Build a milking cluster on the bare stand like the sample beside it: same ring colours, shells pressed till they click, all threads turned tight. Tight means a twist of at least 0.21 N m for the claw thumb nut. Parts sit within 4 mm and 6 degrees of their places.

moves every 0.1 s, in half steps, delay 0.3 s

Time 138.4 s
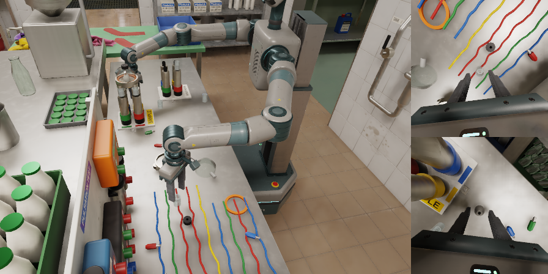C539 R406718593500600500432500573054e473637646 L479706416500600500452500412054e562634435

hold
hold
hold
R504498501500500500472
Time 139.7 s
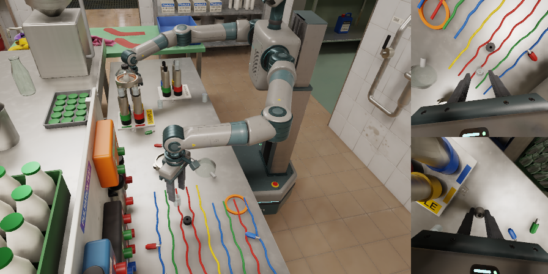C539 R406717593500600500432500573031e473637646 L479706416500600500452500412054e562634435

R524400627e504430633
R527410650e512438647
R529416661e520450647
R529418663e529454640
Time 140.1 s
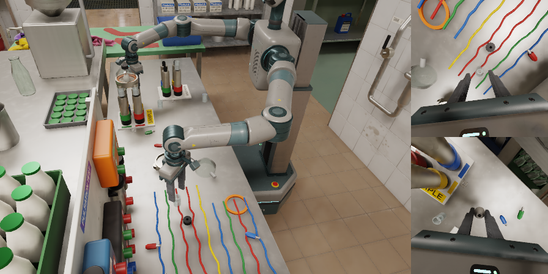C539 R408700604499600500432499573031e472625661 L479706416500600500452500412054e562634435

R529420663e539454634 L502498500
R529420663
R529420663
R529420663
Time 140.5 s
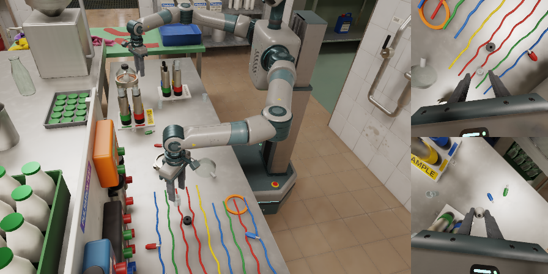C539 R412687629499600500432500573031e477616686 L479706416500600500452500412054e562634435

R529418663
R529420663
R528422656
R526428646
